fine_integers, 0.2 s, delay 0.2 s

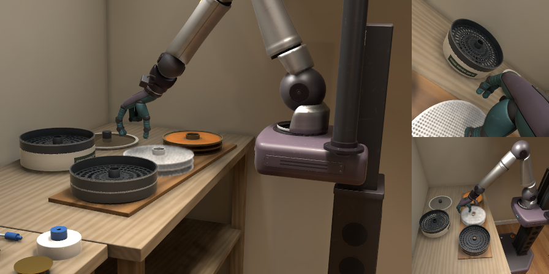R 551 -44 970, 0 0 -100, 99 -11 0, 62, tips 15 8 125, 24 85 126, 7 85 126, -10 40 66, -21 39 60. Base. Camera -122 1390 1344, 29 -93 -24, -95 -31 2
55115,-4401,97021,23386,20912,-13,6240,1516,772,12475,2410,8481,12569,658,8545,12566,-963,4050,6626,-2118,3913,5952,0,0,0

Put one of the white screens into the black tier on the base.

48582,-5520,95594,23532,20765,-83,6299,1526,796,12459,2403,8547,12558,663,8552,12569,-965,4053,6626,-2098,3924,5952,-22,3,1
